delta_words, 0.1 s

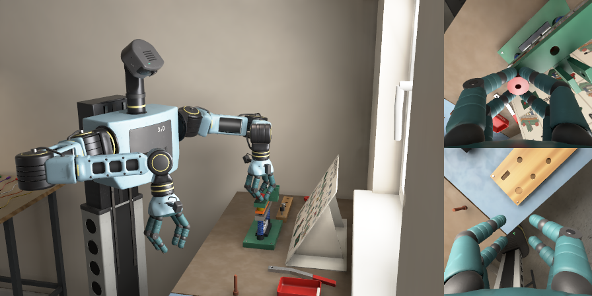R -150 590 1218, 9 99 -15, -84 -1 -54, 31, tips 19 -24 131, 19 24 131, -19 24 131, -19 -24 131. L 120 619 1642, -1 100 1, 83 0 55, 2, tips 19 9 129, 19 -9 128, -19 -10 130, -19 10 129. Base. Camera 1581, 0 26 96, 100 2 0

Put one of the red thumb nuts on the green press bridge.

R right 0 tipaway 0 open 1t500500500i500500500m500500500r500500500 L left 1 up 1 cw 36 close 2t499492497i502512495m502511495r502488495 B500500500
